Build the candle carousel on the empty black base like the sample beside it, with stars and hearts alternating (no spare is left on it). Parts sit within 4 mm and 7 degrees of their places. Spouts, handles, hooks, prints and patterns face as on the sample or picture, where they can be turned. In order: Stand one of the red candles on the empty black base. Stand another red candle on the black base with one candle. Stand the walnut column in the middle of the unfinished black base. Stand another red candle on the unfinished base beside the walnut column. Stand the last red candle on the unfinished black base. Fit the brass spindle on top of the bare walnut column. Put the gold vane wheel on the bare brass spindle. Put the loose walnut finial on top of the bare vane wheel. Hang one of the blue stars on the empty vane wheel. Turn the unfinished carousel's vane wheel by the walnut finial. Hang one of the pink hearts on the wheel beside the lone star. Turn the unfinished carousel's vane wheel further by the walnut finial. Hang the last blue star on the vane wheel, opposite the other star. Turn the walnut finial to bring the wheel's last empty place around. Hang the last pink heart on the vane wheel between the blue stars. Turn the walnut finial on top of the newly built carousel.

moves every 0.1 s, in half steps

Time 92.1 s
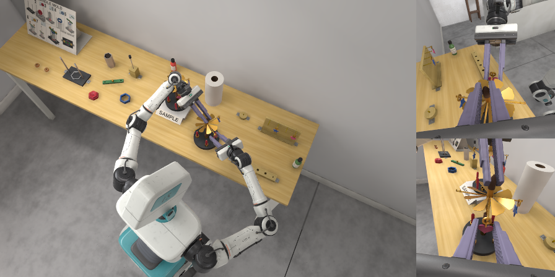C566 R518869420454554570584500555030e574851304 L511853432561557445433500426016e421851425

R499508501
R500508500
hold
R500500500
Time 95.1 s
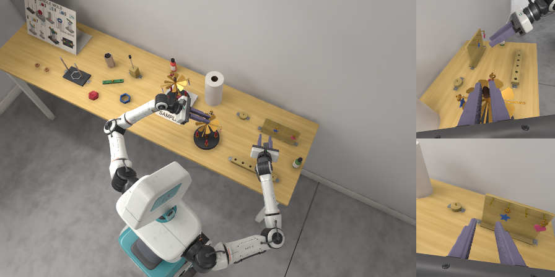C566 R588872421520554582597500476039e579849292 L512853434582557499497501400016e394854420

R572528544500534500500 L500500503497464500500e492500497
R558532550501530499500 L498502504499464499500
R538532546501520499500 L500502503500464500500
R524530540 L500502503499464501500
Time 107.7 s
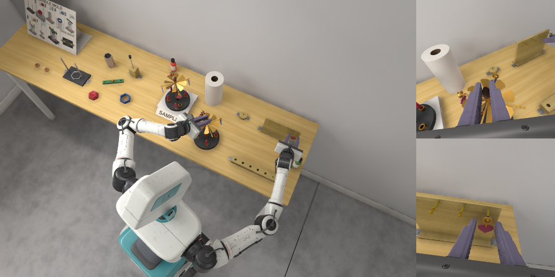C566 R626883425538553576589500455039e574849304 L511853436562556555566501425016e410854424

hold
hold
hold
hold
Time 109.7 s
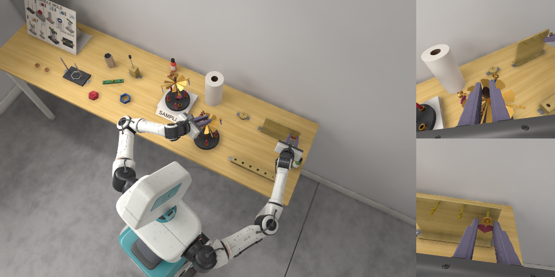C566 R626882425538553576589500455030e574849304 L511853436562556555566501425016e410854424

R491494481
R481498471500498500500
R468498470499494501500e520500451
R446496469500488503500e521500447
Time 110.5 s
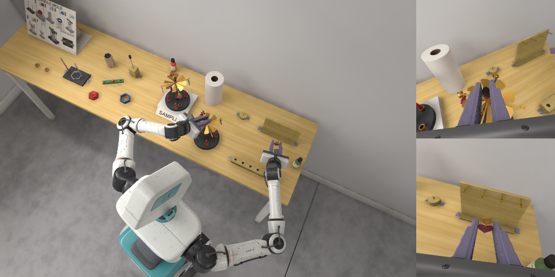C566 R598878414523553582596499474030e581850285 L511853436562556555566501425016e410854424

R389488487499476501500
R388488490500476500500
R390488492501474501500
R390488492500474503500
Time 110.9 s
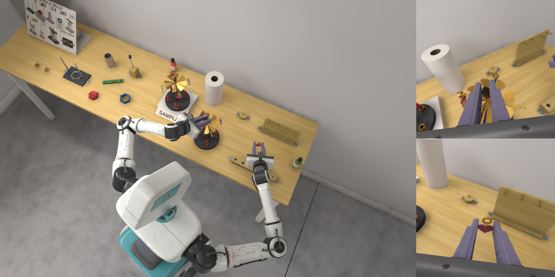C566 R573876412507553585600500492030e581851281 L511853436562556555566501425016e410854424

R388488493499476501500e500494508
R388486496500476500500e500490514
R388486496500476500500
R390488497500476500500
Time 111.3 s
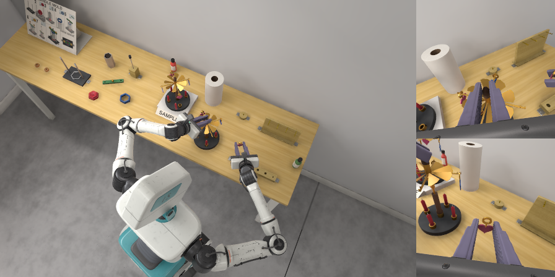C566 R548873410492553584600500510030e581850284 L511853436562556555566501425016e410854424

R390488497500476500500
R390488500499476501500
R391488504499476501500
R406490512500480500500e486490546
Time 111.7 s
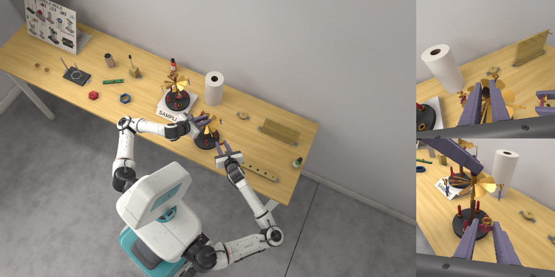C566 R524870411477554581596500527030e579850292 L511853436562556555566501425016e410854424

R432492518500484500500
R459494515500488500500
R483498508
hold
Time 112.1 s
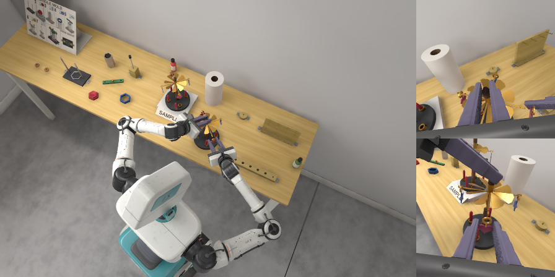C566 R516869414472554580594500534030e577848299 L511853436562556555566501425016e410854424

hold
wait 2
R498500507
R497500514
R495500515
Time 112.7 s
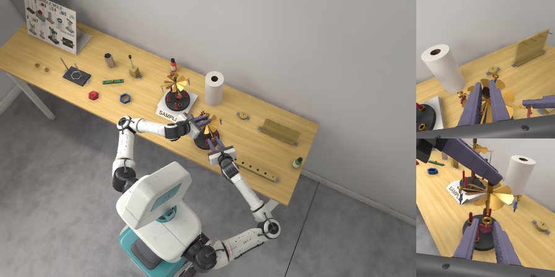C566 R516869415472554580594500534030e576849300 L511853436562556555566501425016e410854424

R494500514
R494500514
R495500513
R498504507
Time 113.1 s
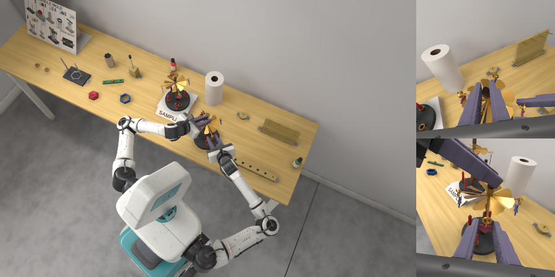C566 R515869418472554580594500534030e574849303 L511853436562556555566501425016e410854424

R500508503
R500506500
hold
hold
R501502499500500500517
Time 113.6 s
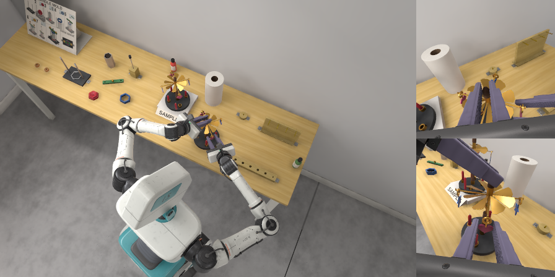C566 R515870418472553580594500534030e574849303 L511853436562556555566501425016e410854424

hold
hold
hold
hold
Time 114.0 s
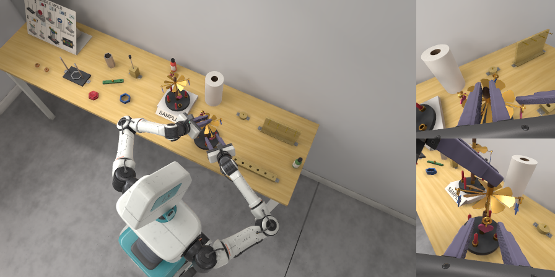C566 R515871418472553580594500534047e574849303 L511853436562556555566501425016e410854424

hold
hold
hold
hold
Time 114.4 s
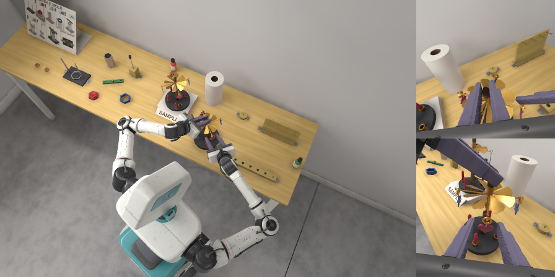C566 R515871418472553580594500534047e574849303 L511853436562556555566501425016e410854424

R508496476
R517488454
R521476447
R518466447
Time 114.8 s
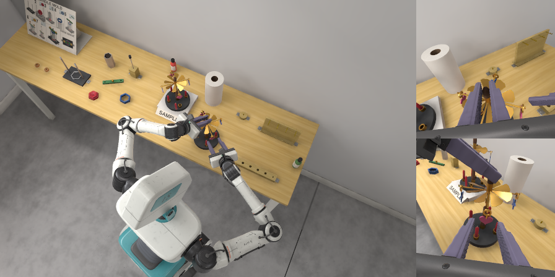C566 R518868410472553580594500534047e578848295 L511853436562556555566501425016e410854424

R520448442 L500502500500508500500
R521432438 L501502499500516500500
R518438447e518460452 L500502500500522500500
R515454461 L501502499499526501500
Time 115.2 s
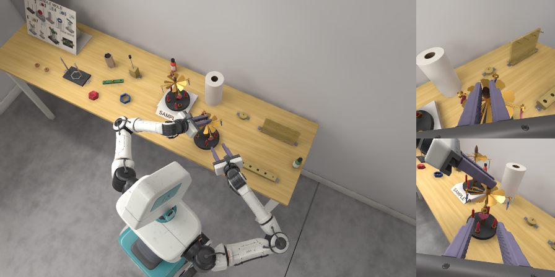C566 R523855397472553580594499534047e582841284 L511853435568556548557501418016e404853423

R509474480 L501504499499526501500
L501502499500526500500
L500504500500524500500
L500502500500518500500
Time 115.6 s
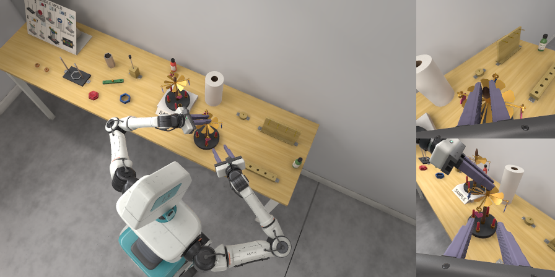C566 R524852395472553580594500534047e583839282 L512853435576556533540500408016e396852422

L500502500501510501500
hold
L501502501499500501500
hold
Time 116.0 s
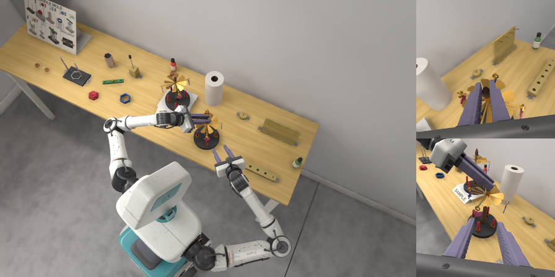C566 R524852395472553580594500534047e583839282 L512853435577557530536501407016e395852421

hold
hold
hold
hold
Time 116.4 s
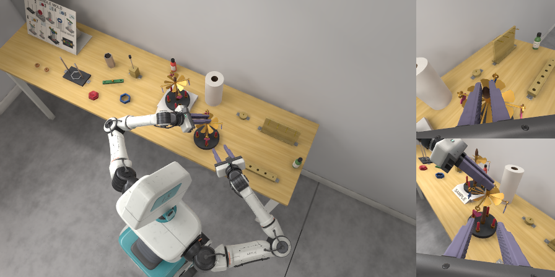C566 R524852395472553580594500534047e583839282 L512853435577557530536501407016e395852421

hold
hold
hold
hold
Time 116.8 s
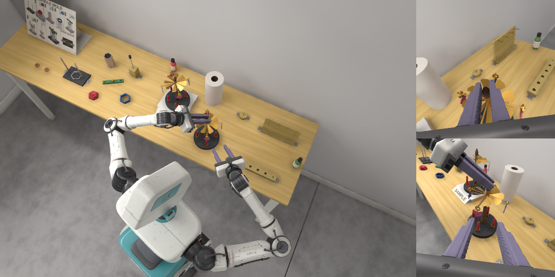C566 R524852395472553580594500534047e583839282 L512853435577557530536501407016e395852421

hold
hold
hold
L500502500500500500520
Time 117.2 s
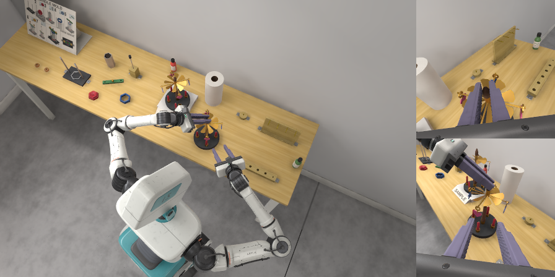C566 R524852395472553580594500534047e583839282 L512853435577557530536501407016e395852421

hold
hold
hold
hold
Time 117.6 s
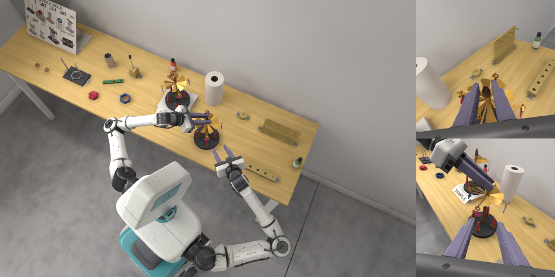C566 R524852395472553580594500534047e583839282 L512853435577557530536501407035e395852421

hold
L499494499
L487482495
L478466491
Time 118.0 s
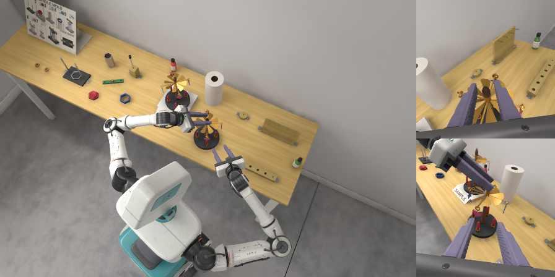C566 R524852395472553580594500534047e583839282 L511851435577557530536501407036e394851421

L472452488
L473440487500502500500
L480426488
L489414488500502500500
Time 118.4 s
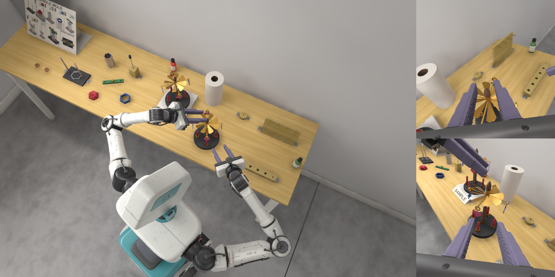C566 R524852395472553580594500534047e583839282 L505838432577556529535501406036e394846422

L497412489500504500500
L500418492
L500434494500502500500
L499456496500502500500
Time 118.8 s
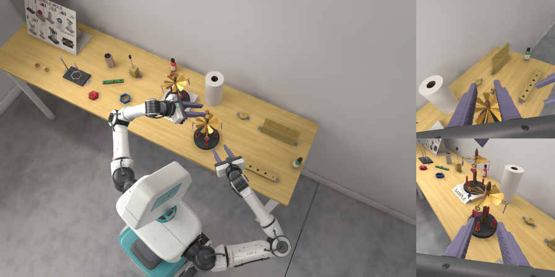C566 R524852395472553580594500534047e583839282 L504820430578557528533501406036e404838426

L499480499
L500496500
hold
hold
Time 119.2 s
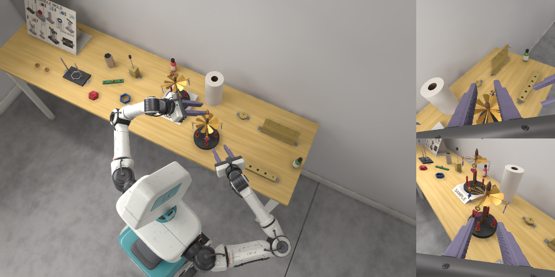C566 R524852395472553580594500534047e583839282 L504818429578557527532501405036e405836426

L500500500
hold
hold
hold
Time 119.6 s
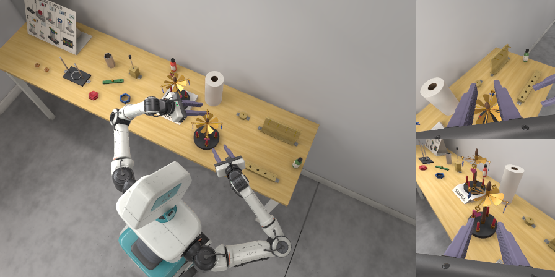C566 R524852395472553580594500534047e583839282 L504818429578557527532501405036e405837426

hold
hold
hold
hold
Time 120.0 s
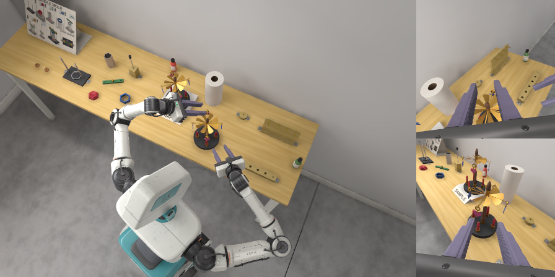C566 R524852395472553580594500534047e583839282 L504818429578557527532501405036e405837426

done
